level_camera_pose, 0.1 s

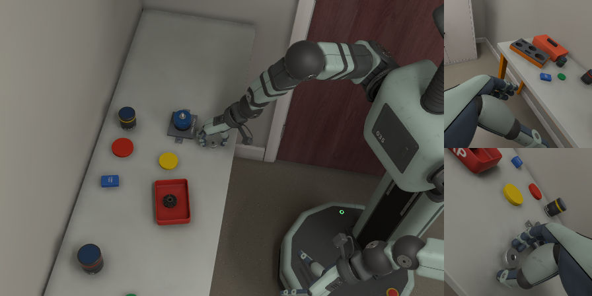R 51 1360 935, 1 100 0, -100 1 6, 42, tips 13 12 105, 20 67 105, 5 67 105, -8 34 56. L 227 1177 456, -67 54 51, 39 -34 86, 81, tips 13 10 103, 18 -89 104, 3 -89 105, -11 -90 102. Base. Camera 2233, 5 83 56, 100 -6 0
R513840484501600500400501506042t500500500i500500500m500500500r500500500 L557794364433554551539466586081t500500500i500500500m500500500r500500500 B500500500

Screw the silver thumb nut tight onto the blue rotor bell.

R513840484501600500400501506040t500502500i500498500m500498500
